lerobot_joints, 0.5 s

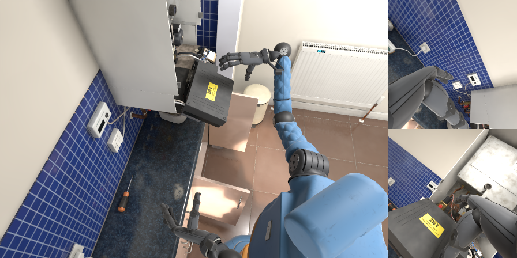R joints 15 57 67 83 85 -101 -41, 325 -670 473, 57 15 -81, 78 22 59, 96, tips 16 -30 114, 31 121 114, 6 123 115, -20 122 111. L joints 56 12 -48 139 17 -94 154, 414 -47 519, 38 -92 -1, -83 -35 44, 96, tips 17 13 122, 29 -106 124, 6 -107 125, -18 -107 121. Torso joints 568. Camera 297 176 1302, 14 -53 -84, -98 -21 -4
{"right_j1.pos": 15.1, "right_j2.pos": 56.9, "right_j3.pos": 67.2, "right_j4.pos": 83.3, "right_j5.pos": 84.8, "right_j6.pos": -101.2, "right_j7.pos": -40.6, "right_grip.pos": 100, "right_thumb_x.pos": 16.5, "right_thumb_y.pos": -29.8, "right_thumb_z.pos": 113.6, "right_index_x.pos": 30.8, "right_index_y.pos": 121.3, "right_index_z.pos": 113.6, "right_middle_x.pos": 5.6, "right_middle_y.pos": 122.8, "right_middle_z.pos": 115.0, "right_ring_x.pos": -19.5, "right_ring_y.pos": 121.8, "right_ring_z.pos": 111.4, "left_j1.pos": 56.0, "left_j2.pos": 12.1, "left_j3.pos": -47.9, "left_j4.pos": 139.0, "left_j5.pos": 16.8, "left_j6.pos": -94.4, "left_j7.pos": 154.2, "left_grip.pos": 100, "left_thumb_x.pos": 16.8, "left_thumb_y.pos": 12.6, "left_thumb_z.pos": 122.0, "left_index_x.pos": 29.1, "left_index_y.pos": -105.9, "left_index_z.pos": 123.5, "left_middle_x.pos": 5.6, "left_middle_y.pos": -106.9, "left_middle_z.pos": 124.6, "left_ring_x.pos": -18.0, "left_ring_y.pos": -107.0, "left_ring_z.pos": 121.0, "t1.pos": 568.0}

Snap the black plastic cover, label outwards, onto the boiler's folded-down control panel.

{"done": true}
